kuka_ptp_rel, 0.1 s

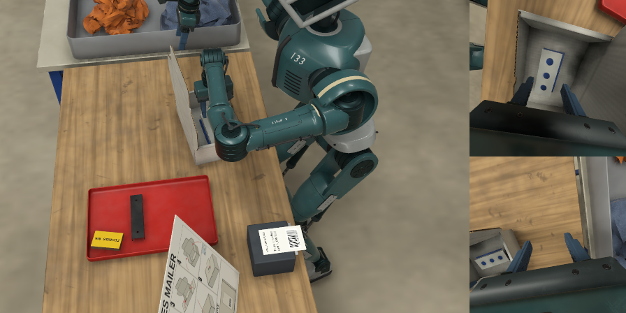R joints 126 88 -114 130 88 -88 49, 363 -356 979, 26 -2 -97, -12 -99 -1, 65. L joints 86 5 -87 105 -93 93 11, 328 -63 910, 1 0 -100, 100 1 1, 55. Torso joints 347. Base. Camera 614 1096 2112, -19 -61 -77, -96 29 0

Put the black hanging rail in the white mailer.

R: PTP_REL {A1 0.00, A2 -0.05, A3 0.00, A4 0.03, A5 0.00, A6 -0.01, A7 0.07}
L: PTP_REL {A1 0.03, A2 4.97, A3 0.49, A4 4.45, A5 0.61, A6 0.35, A7 -1.01}
